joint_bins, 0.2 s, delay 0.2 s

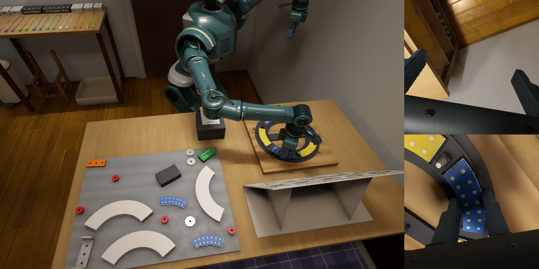R joints 77 52 -74 72 -99 93 14, 544 -383 44, 0 0 -100, 9 -100 0, 29. L joints 125 40 -97 107 -60 98 -113, 388 150 266, 0 0 -100, 0 100 0, 110. Torso joints 267. Base. Camera 481 -1032 792, -28 59 -76, 90 44 1

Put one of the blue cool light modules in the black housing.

128 128 128 128 128 128 128 115 128 128 128 128 128 128 128 255 128 128 128 128
